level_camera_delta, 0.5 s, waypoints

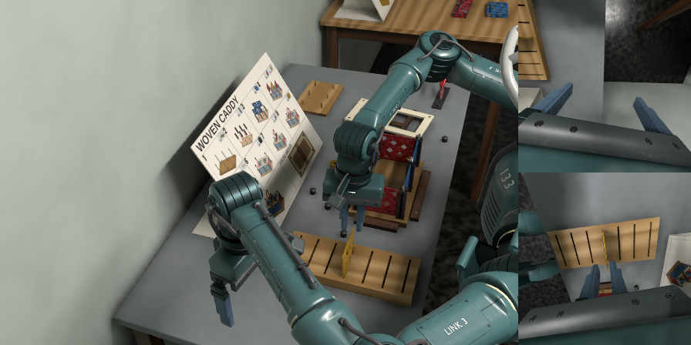R 125 822 820, 0 100 1, -96 0 27, 19. L -73 739 593, 0 100 0, -55 0 -84, 110. Base. Camera 954, -5 63 77, 100 8 0

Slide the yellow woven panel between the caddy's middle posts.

R495517490500511500500 L500500500
